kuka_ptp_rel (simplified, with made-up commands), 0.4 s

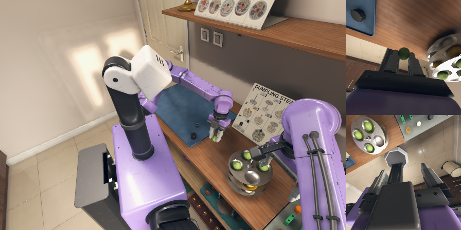R joints 152 54 67 112 0 -131 103, 369 -209 398, 0 0 -100, 0 -100 0, 94. L joints 119 52 60 117 90 93 56, 399 166 154, -22 -12 -97, 47 -88 0, 30. Torso joints 766. Base. Camera 70 -373 863, 17 73 -66, 94 -31 -10

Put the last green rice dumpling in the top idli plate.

L: PTP_REL {A1 0.12, A2 -9.94, A3 6.85, A4 -1.36, A5 5.18, A6 0.05, A7 7.34}
L: GRIP(28.4)
